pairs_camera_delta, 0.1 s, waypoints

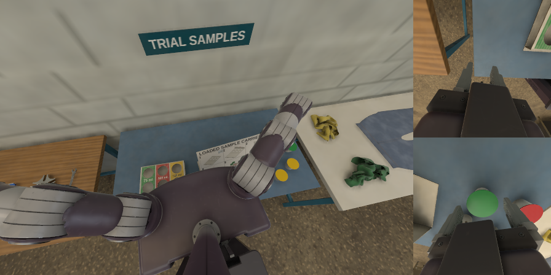R 444 -27 980, 0 47 88, 59 -71 38, 94. L -538 361 710, 0 48 88, 100 -4 2, 42. Base. Camera 922, 0 -48 -88

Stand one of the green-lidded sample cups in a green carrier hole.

R: position x=+0 y=+7 z=+15 rotation rx=+0.2 ry=-0.2 rz=+0.1 | L: position x=-1 y=+0 z=+1 rotation rx=+0.0 ry=+0.1 rz=+0.0
